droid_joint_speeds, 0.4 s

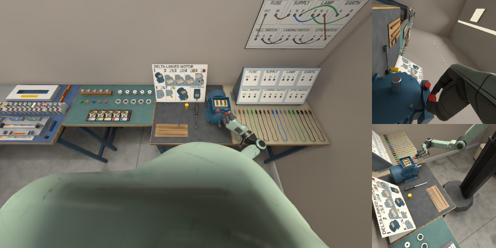R joints 37 18 60 96 -95 -159, 628 -91 176, 88 42 -22, -26 82 50, 7, tips 20 37 148, 21 73 150, 8 54 76, -14 51 68. Torso joints 752. Base. Camera 93 20 914, 46 15 -88, 31 -95 0

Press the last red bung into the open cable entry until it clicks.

[-0.05, 0.16, -0.22, -0.05, -0.07, -0.03, 1.00, 0.000, 0.000, 0.000, 0.000, 0.000, 0.000, 0.000, 0.000, 0.000, 0.000, 0.000, 0.000, 0.000, 0.000, 0.000, 0.000]
